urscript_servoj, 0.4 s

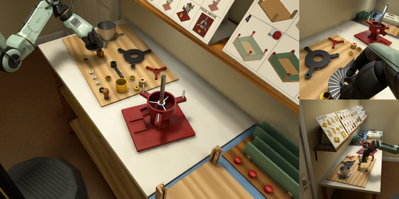R joints -12 8 104 -43 -102 104, 586 -44 143, 38 -4 -92, -13 -99 -1, 12, tips 20 35 149, 21 78 150, 8 54 77, -13 50 69. Torso joints 785. Base. Camera -205 -892 885, 59 37 -71, 56 -83 3
servoj([-0.2127, 0.1449, 1.8219, -0.7443, -1.7764, 1.8223])
rq_move(229)
set_thumb([0.020, 0.035, 0.149])
set_index([0.021, 0.078, 0.150])
set_middle([0.008, 0.054, 0.077])
set_ring([-0.013, 0.050, 0.069])
set_torso([0.785])
set_base([0.000, 0.000, 0.0000])

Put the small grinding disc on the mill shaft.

servoj([-0.0214, 0.1123, 2.0210, -0.7263, -1.7971, 1.5977])
rq_move(255)
set_thumb([0.021, 0.050, 0.145])
set_index([0.023, 0.063, 0.146])
set_middle([0.008, 0.053, 0.077])
set_ring([-0.013, 0.050, 0.068])
